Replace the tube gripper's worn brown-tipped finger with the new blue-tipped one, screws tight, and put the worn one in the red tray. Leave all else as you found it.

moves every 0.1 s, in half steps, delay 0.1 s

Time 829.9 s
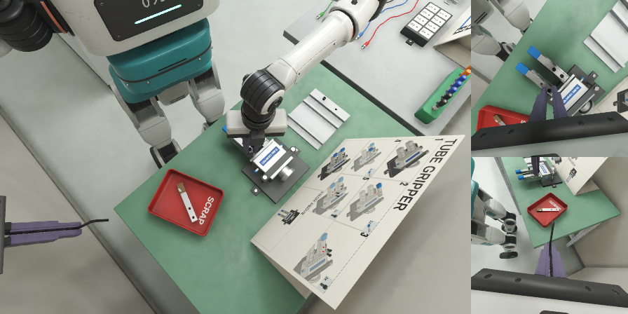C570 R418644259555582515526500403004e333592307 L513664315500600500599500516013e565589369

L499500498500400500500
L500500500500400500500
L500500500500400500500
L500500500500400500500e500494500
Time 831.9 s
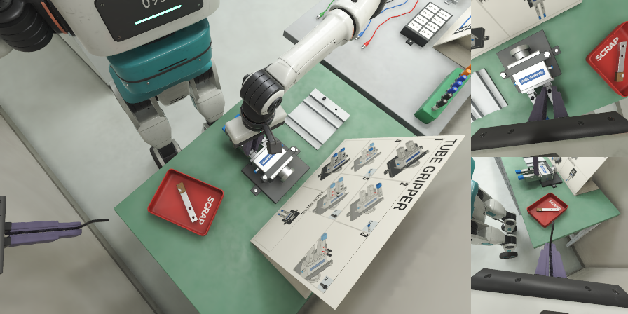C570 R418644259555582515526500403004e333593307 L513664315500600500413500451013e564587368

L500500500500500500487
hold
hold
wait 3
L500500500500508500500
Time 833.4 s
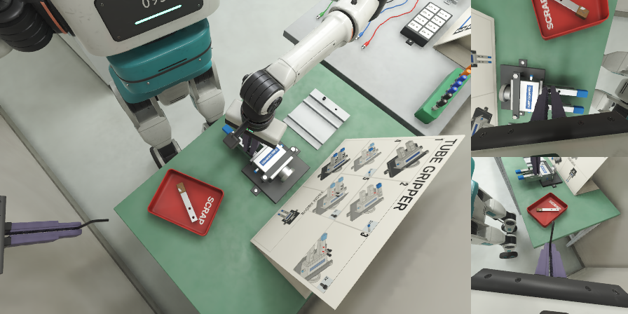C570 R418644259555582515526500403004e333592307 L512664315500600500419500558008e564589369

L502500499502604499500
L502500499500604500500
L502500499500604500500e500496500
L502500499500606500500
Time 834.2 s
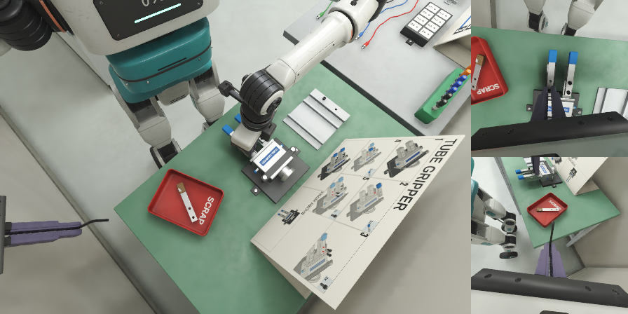C570 R418644259555582515526500403004e333592307 L512664315500600501560500580008e564589368

L501500498498604501500
L501500498498606501500e501494502
L501500498498606501500
L501500498499598498510
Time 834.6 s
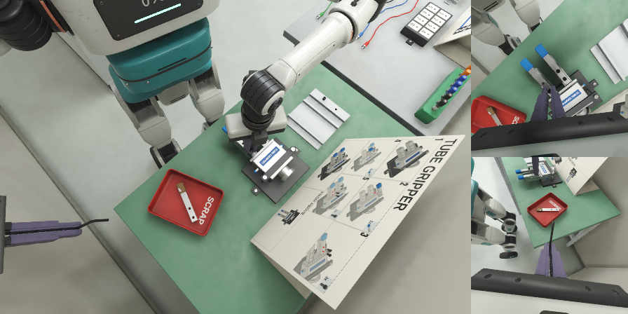C570 R418644259555582515526500403004e333592307 L513664315500600501599500513008e565589369

L501500498499560498505
L499500498498520501500
hold
L500502500500500500500
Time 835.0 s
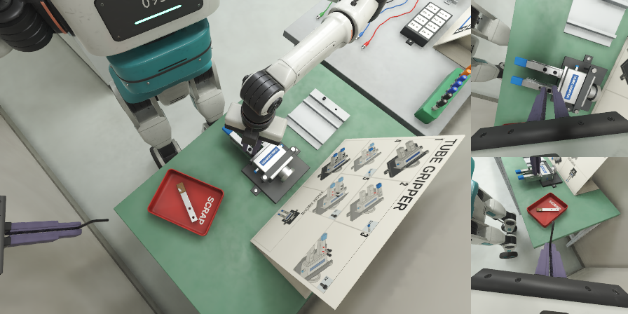C570 R418644259555582515526500403004e333593307 L513664315500600500594500466017e565590369

hold
L500500500
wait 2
L501476502500498500500
L506456505500490500507
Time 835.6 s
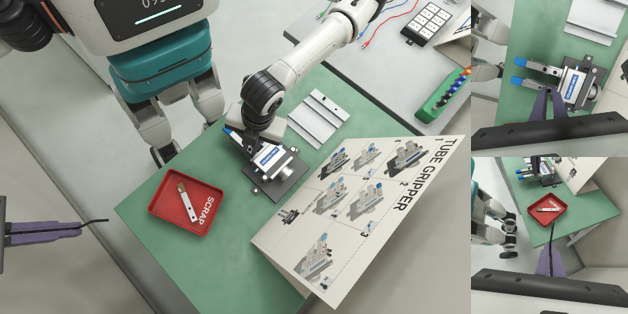C570 R418644259555582515526500403004e333593307 L513664315500600500594500466013e565590369

L520464517500468500500
L536484529500446500500
L547496538500430500500
L552502541500420500500
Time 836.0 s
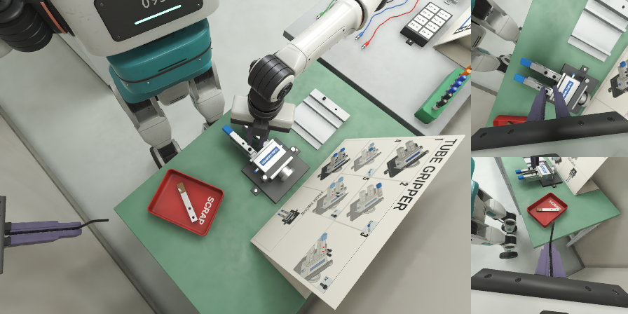C570 R418644259555582515526500403004e333593307 L517658318500600500599500489020e568586374

L555506542500416500500e527494561
L555506544502416499500
L556504546502416499500
L555504544500416500500
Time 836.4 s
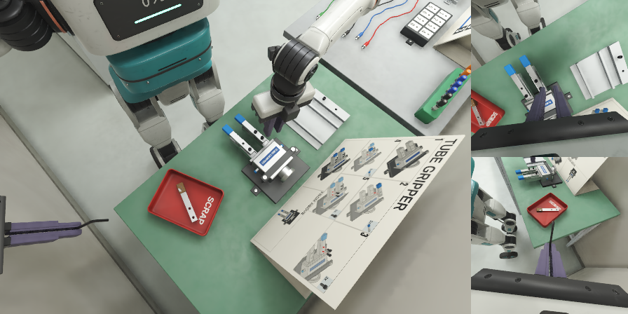C570 R418644259555582515526500403004e333592307 L529658327500600500587500549020e574586387

L555504544500418500500
L555506544500418500500
L555506544500416500500
L555504544502416499500e505500565
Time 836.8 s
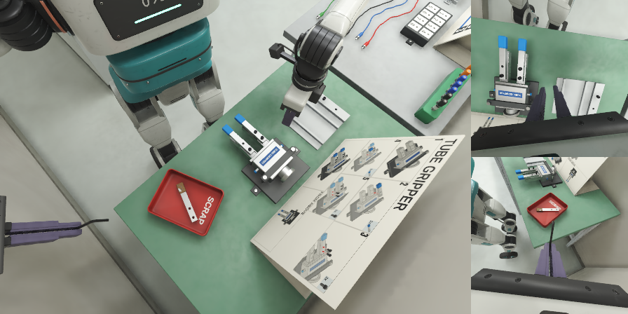C570 R418644259555582515526500403004e333592307 L541659337500600499540500591020e578588403

L555504544502416499500e502502562
L555504542500416500500e498504563
L555506544500418500500
L555504544500418500500
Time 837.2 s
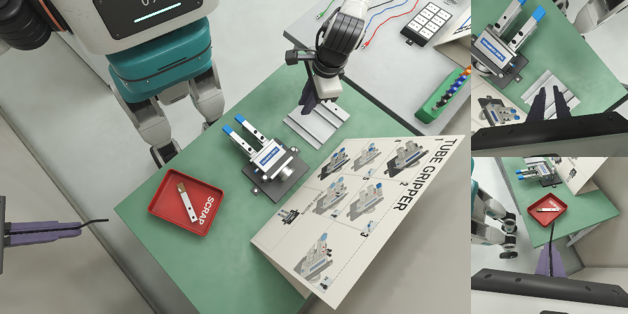C570 R418644259555582515526500403004e333592307 L555661348500600500469500595020e578589421

L555504544500416500500
L555506542500416500500
L554506540502420499500
L547510538502428499500
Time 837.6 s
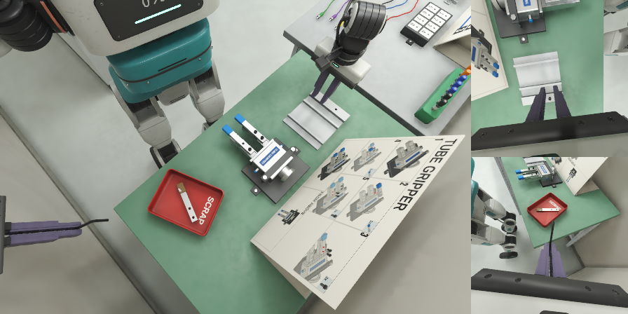C570 R418644259555582515526500403004e333592307 L566661356500600500423500564020e576591431

L531524526499452498500
L514534512499478498500
L506524505500492500500
L502508499500498500500
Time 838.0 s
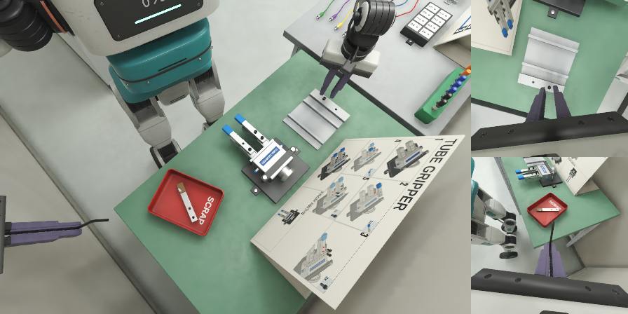C570 R418644259555582515526500403004e333592307 L573666362500600500405500531020e574592437

hold
hold
hold
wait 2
L498510501500506500496
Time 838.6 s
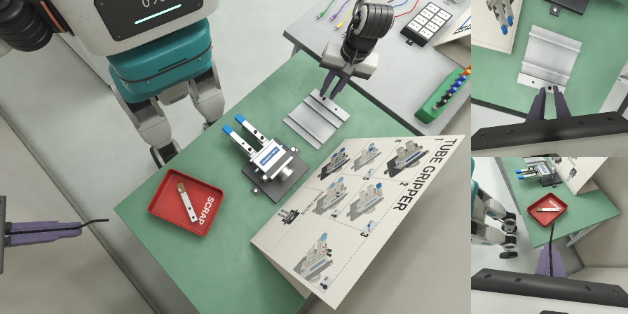C570 R418644259555582515526500403004e333592307 L573667362500600500405500530020e574592437

L498522501500510500500
L500522500500508500500
L500516500
L500510500
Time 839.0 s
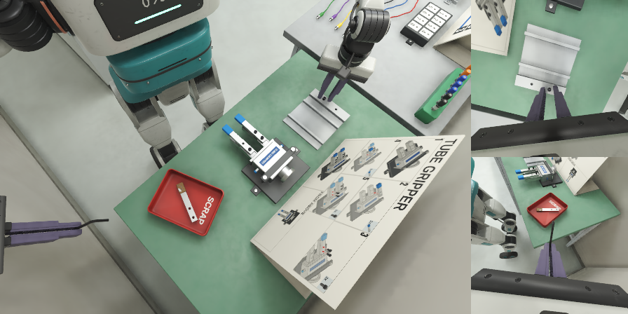C570 R418644259555582515526500403004e333592307 L573671362500600500406500535016e575593437

hold
hold
L500500500500500500484
hold
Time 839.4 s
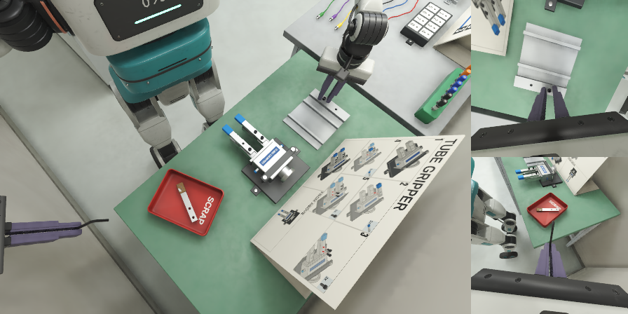C570 R418644259555582515526500403004e333592307 L573672362500600500406500535016e575593437

hold
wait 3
L500482500
L500462500
L495440497500496500500
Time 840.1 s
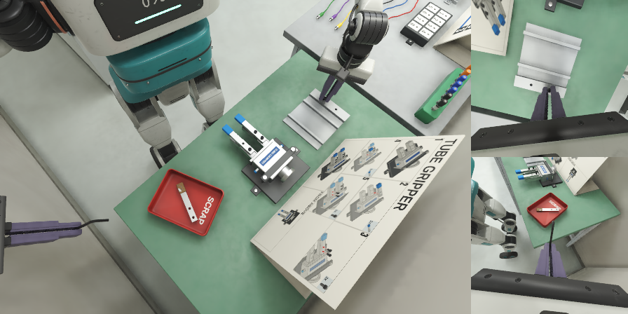C570 R418644259555582515526500403004e333592307 L573670362500600500406500535008e575593437

L485430492500486500500
Re500498500 L461446476500464500500e508480470
L439472458502440501500
L423488448502426501500
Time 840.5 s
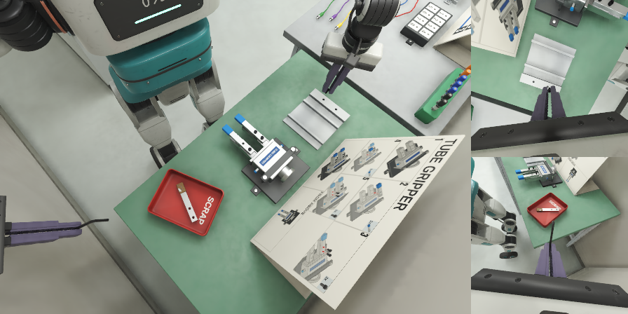C570 R418644259555582515526500403004e333592307 L569658360500600499402500522008e575590435

L417494446500420500500
L416494444498418501500
L416496444498418501500e503480413
L416496444498418501500
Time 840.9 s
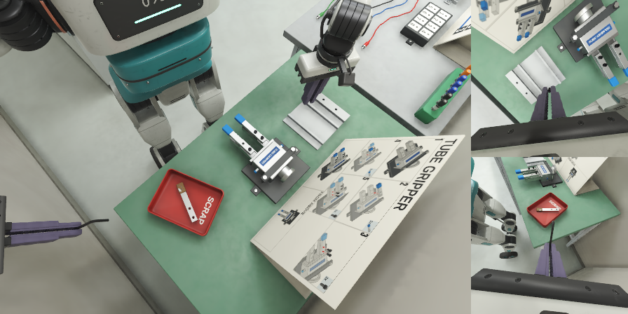C570 R418644259555582515526500403004e333592307 L549655346500600500410500457008e578586413

L416494444498416501500
L416494444499416502500
L416494444499418502500
L416496444498418501500
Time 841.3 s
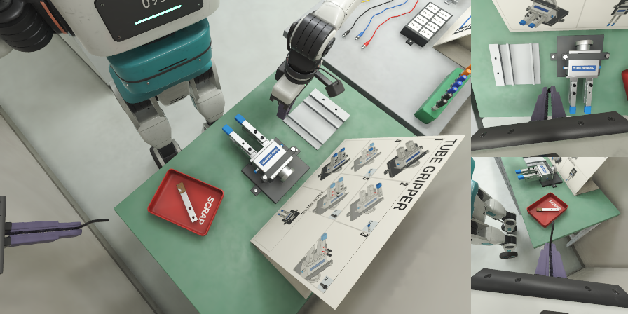C570 R418644259555582515526500403004e333593307 L533654336500600500445501416008e576583397

L418496445500418500500
L421496447500420500500
L428502451498428501500e456488424
L453516468498454501500e474496456
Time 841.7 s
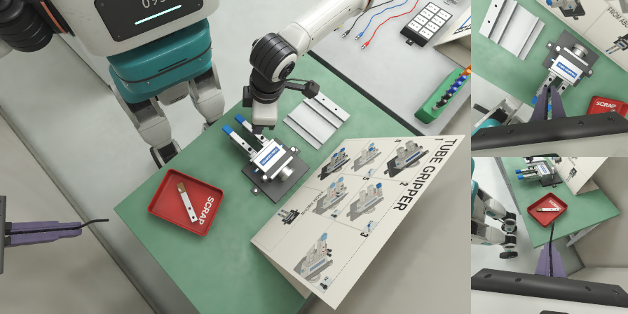C570 R418644259555582515526500403004e333593307 L514653324501600501504501400008e568581375

L479526487499478502500e488506481
L495520497e499510496
hold
hold
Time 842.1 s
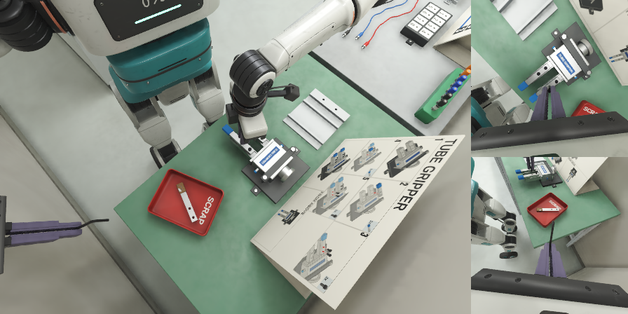C570 R418644259555582515526500403004e333592307 L508657319500600500526500404008e564581369

hold
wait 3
L502510499
L502518499
L502518501
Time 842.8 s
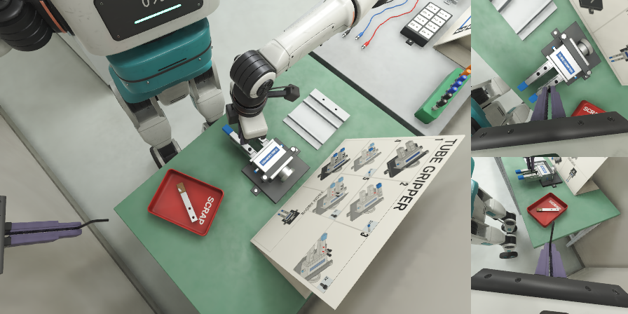C570 R418644259555582515526500403004e333592307 L508658319500600500526500403008e564581369

L500516500
L498514501
L500512500
L500510500
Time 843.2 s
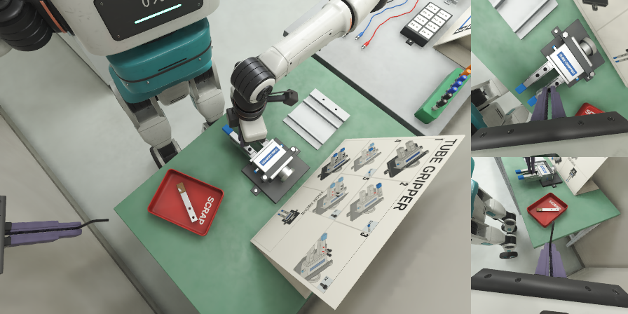C570 R418644259555582515526500403004e333592307 L508662319500600500526500403008e564583368

L500510500
L500508500499500498500
hold
hold
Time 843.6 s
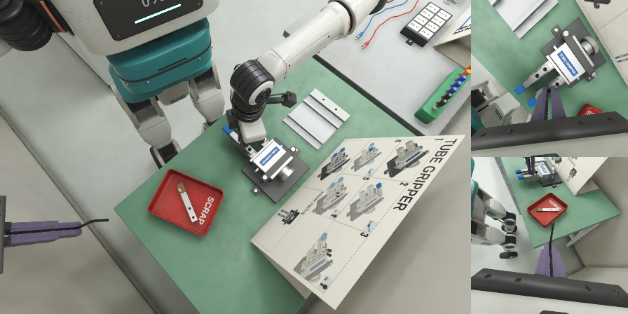C570 R418644259555582515526500403004e333592307 L508663319500600500526500403008e564584368

L502504499500544500500
L502504499500588500500
L502504499500604500500
L502504499500606500500
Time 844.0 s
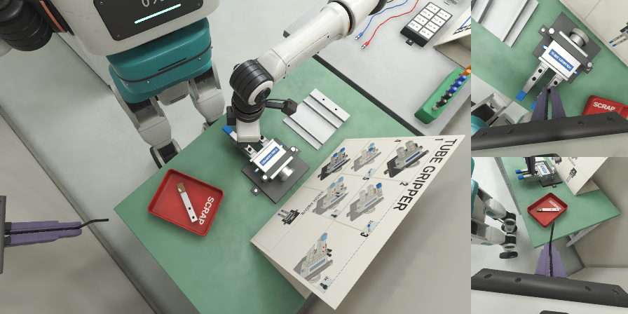C570 R418644259555582515526500403004e333592307 L508663319500600500494500400008e564585368

L502504499500606500500e500500500
L502504499500606500500
L502504499500606500500
L502504499500606500500
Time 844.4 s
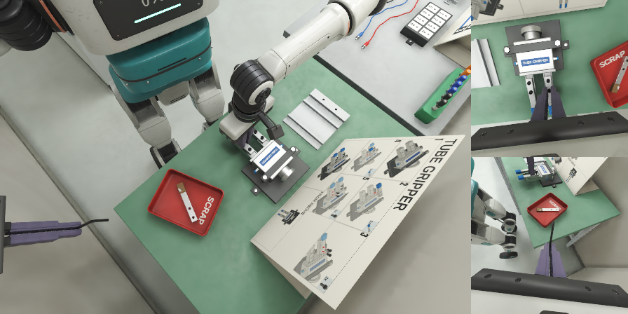C570 R418644259555582515526500403004e333592307 L508663319500600500424500435008e564585368

L502504499500606500500
L502504499500606500500
L502504499500606500500e500500500
L502504499500606500500
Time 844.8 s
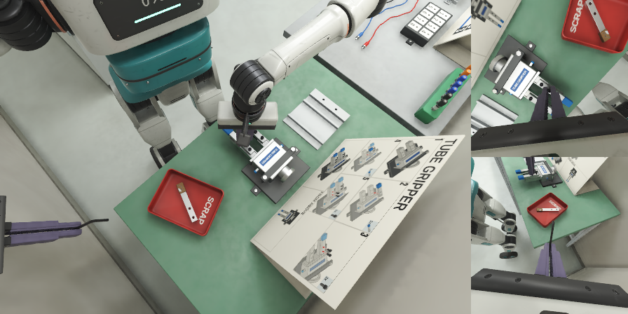C570 R418644259555582515526500403004e333592307 L508664319500600500400500509008e564587368

L502504499499606498500
L502504499500606500500
L502504499500606500500
L502504499500606500500
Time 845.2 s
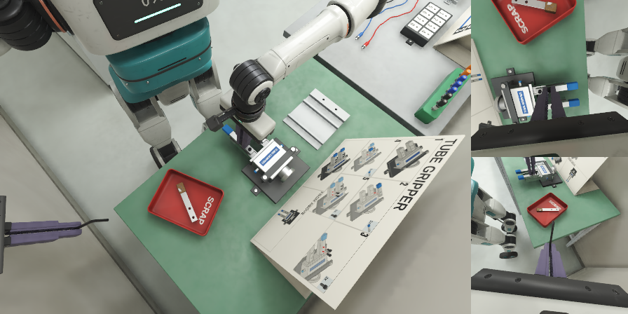C570 R418644259555582515526500403004e333592307 L508664319500600500437500578008e564587368

L502504499500606500500e498496499
L502504499500606500500
L502504499499606498500
L502504499499606498500
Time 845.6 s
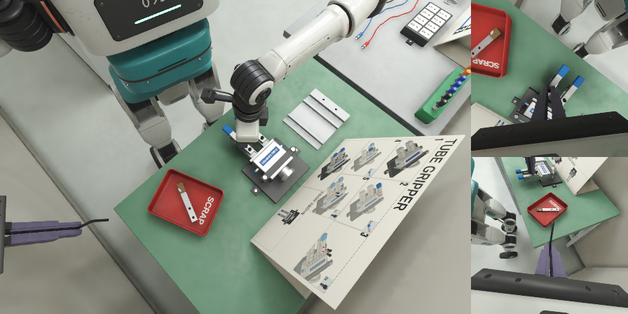C570 R418644259555582515526500403004e333593307 L508664319500600500512500599008e564587369

L502504499500606500500
L502504499500606500500
L502504499499606498500
L502504499499606498500e497496497
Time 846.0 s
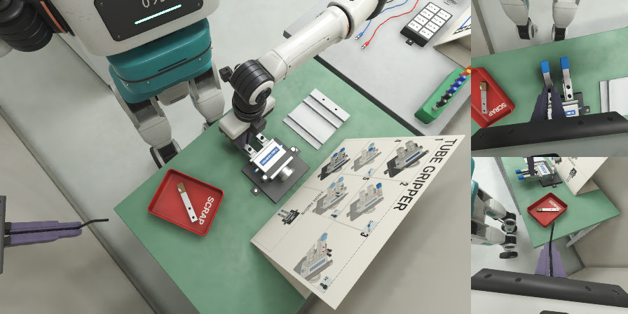C570 R418644259555582515526500403004e333593307 L508664319500600500579500561008e565588369

L502504499502606499500
L502504499502606499500
L502504499499606498500
L502504499499598498510
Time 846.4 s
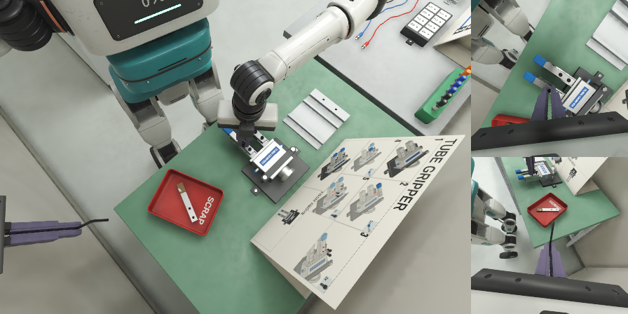C570 R418644259555582515526500403004e333592307 L508664319500600500599500485008e564588368

L502504499500562500505
hold
hold
hold
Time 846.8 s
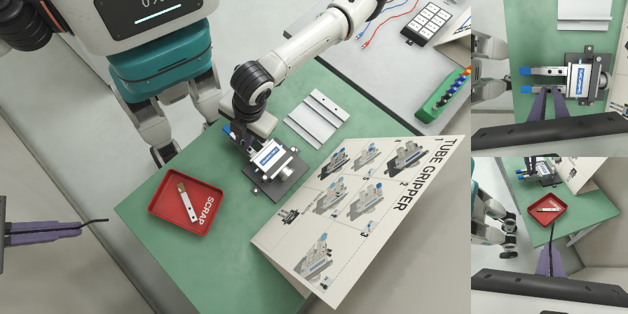C570 R418644259555582515526500403004e333592307 L508664319500600500581500442017e564589369

hold
L500498500500498500500
L498496501500484500500
L498492499500464500500
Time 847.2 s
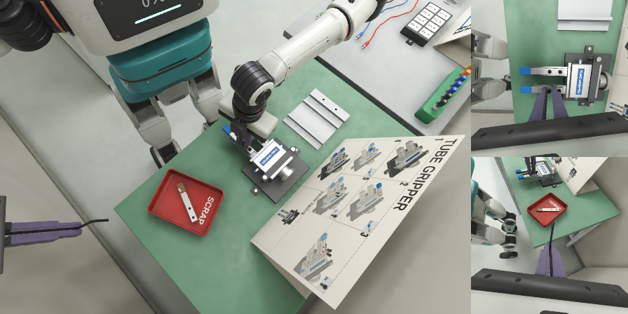C570 R418644259555582515526500403004e333592307 L508664319500600500583500444013e564589369

L500494500500434500500
L500498500500406500500e500492500
L500500500500394500500
L500500500500392500500
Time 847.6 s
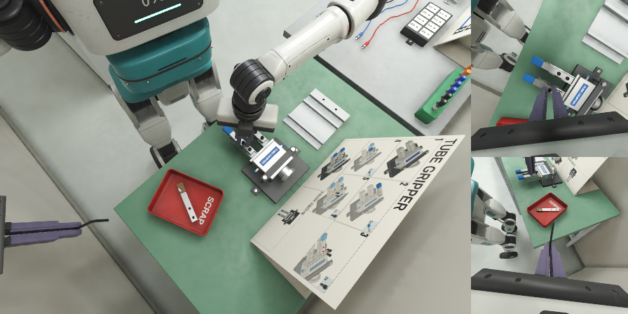C570 R418644259555582515526500403004e333592307 L508663319500600500600500497013e564588368

L500502500500392500500
L500500500500392500500e498492499
L500500500500392500500
L500498500500392500500
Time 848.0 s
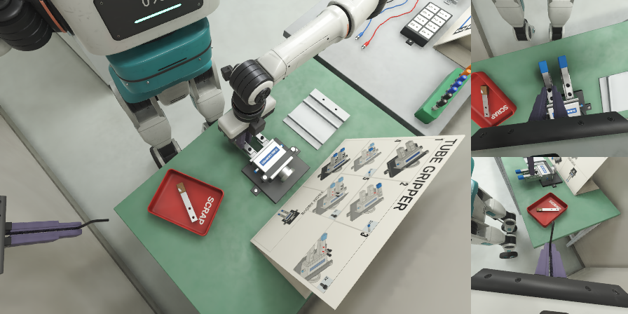C570 R418644259555582515526500403004e333592307 L508663319500600500570500571013e564587368

L500498500498392501500
L500500500498392501500
L498502501500392500500
L500500500500392500500e500494500
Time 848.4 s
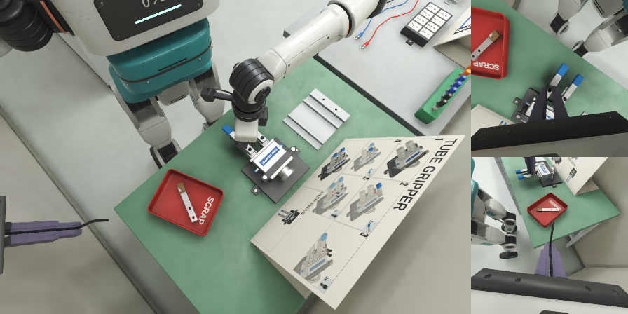C570 R418644259555582515526500403004e333592307 L508663319501600500485500599013e564587368

L500500500500392500500
L500500500500392500500
L500502500500392500500
L500500500498392501500e501494502
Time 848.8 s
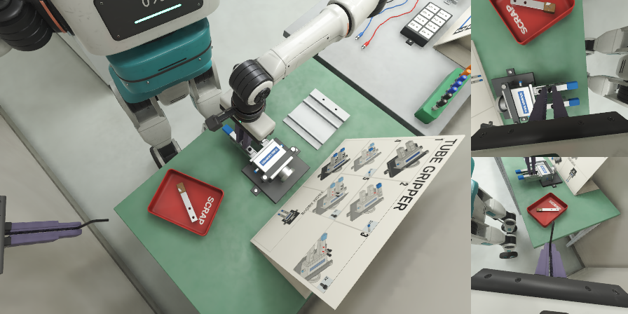C570 R418644259555582515526500403004e333592307 L508663319500600500424500565013e564586368

L500500500498392501500
L500500500500392500500
L500500500500392500500
L500500500500392500500e501490502
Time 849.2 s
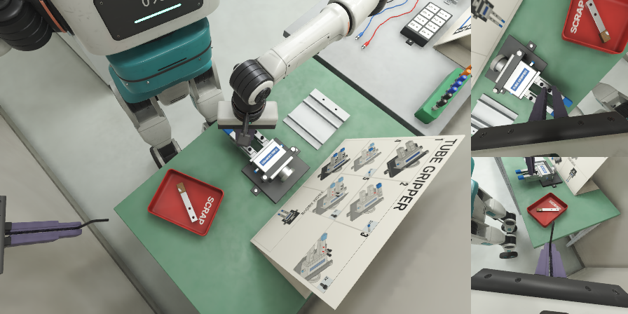C570 R418644259555582515526500403004e333592307 L508663319500600500401500488013e564585368

L500500500500392500500
L500498500500392500500
L500500500500392500500
L500500500500398500500
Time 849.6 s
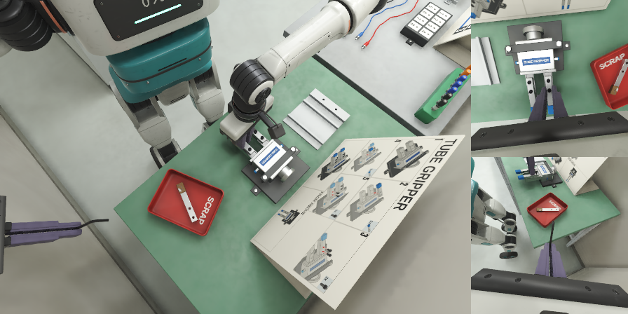C570 R418644259555582515526500403004e333592307 L508663319500600500442500419013e564584368

L500502500500422500500
L500504500500450500500
L500504500500476500500
hold
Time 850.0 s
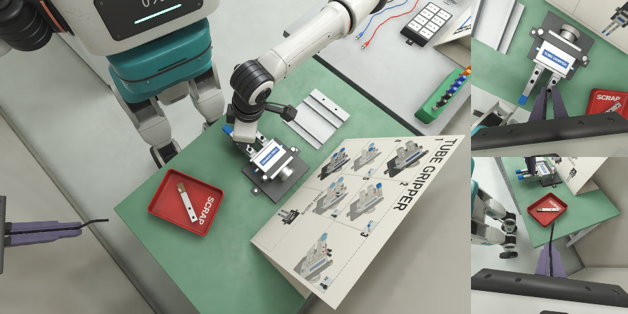C570 R418644259555582515526500403004e333592307 L508663319500600500489500401013e564584368

hold
L500500500500500500487
hold
hold
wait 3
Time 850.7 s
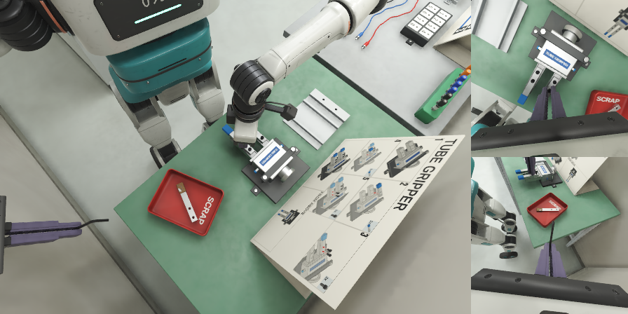C570 R418644259555582515526500403004e333592307 L508664319500600500490500400009e564584368

L500500500500508500500
L500500500500544500500e498494499
L499500498500584500500
L499500498500602500500
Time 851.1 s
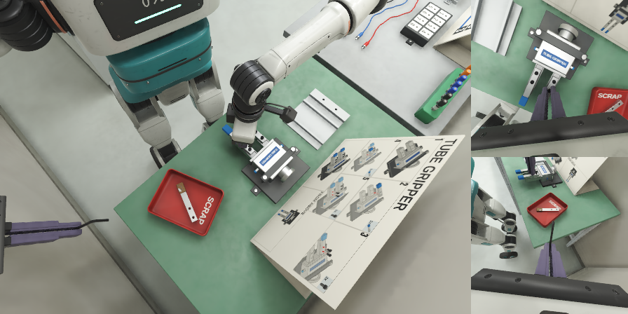C570 R418644259555582515526500403004e333592307 L508664319500600500476500403008e564583368

L499500498500606500500
L500500500500606500500
L500500500498606501500
L500500500500606500500e500500500
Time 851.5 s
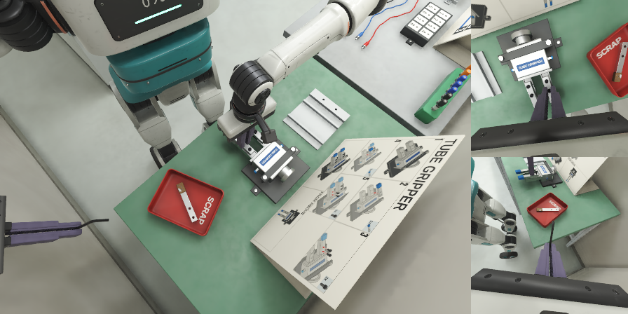C570 R418644259555582515526500403004e333592307 L508664319500600500414500449008e564585368

L500500500500606500500
L500500500500606500500
L500500500500604500500
L500500500500604500500
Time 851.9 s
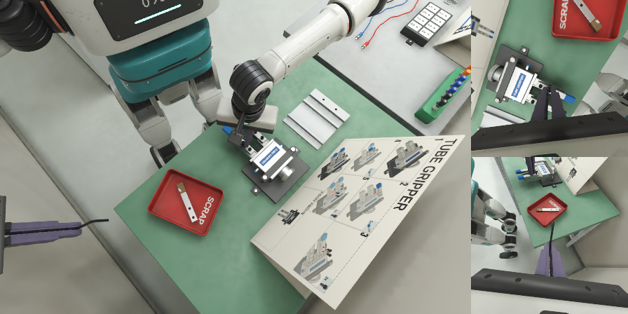C570 R418644259555582515526500403004e333592307 L508664319500600500404500527008e564585368

L500500500500606500500e500498500
L500500500500606500500
L500500500500606500500
L500500500500606500500
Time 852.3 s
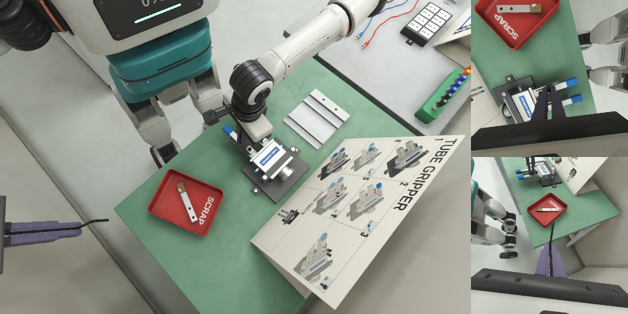C570 R418644259555582515526500403004e333592307 L508664319500600500452500588008e564586368

L500500500500606500500
L500500500502606499500
L500500500502606499500e497496497
L500500500500606500500
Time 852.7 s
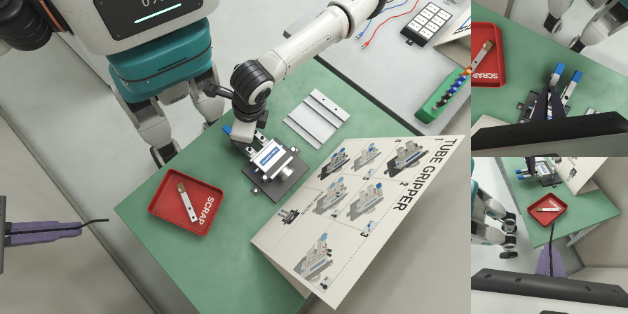C570 R418644259555582515526500403004e333592307 L508664319500600500531500595008e564587368

L499500498500604500500
L499500498500604500500
L499500498500606500500
L499500498500606500500e500496500
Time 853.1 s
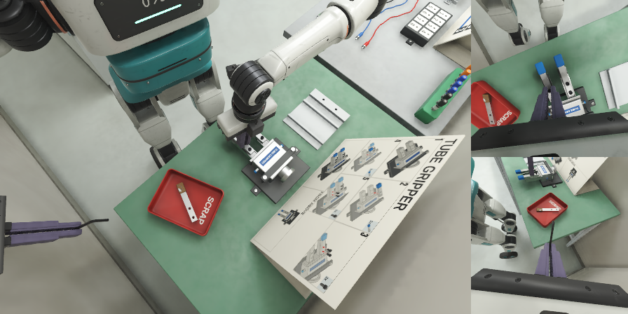C570 R418644259555582515526500403004e333592307 L508664319500600500590500545008e564587368

L499500498500606500500
L499500498498606501500
L499500498498598501510
L499500498500560500505
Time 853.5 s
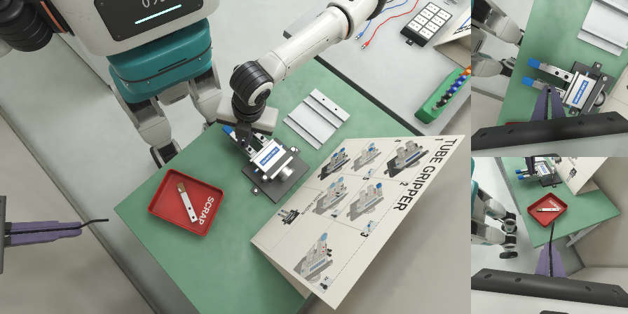C570 R418644259555582515526500403004e333592307 L508664319500600500594500466008e564588368

L499500498500522500500
hold
L501500502500496500500
L501498502500482500500
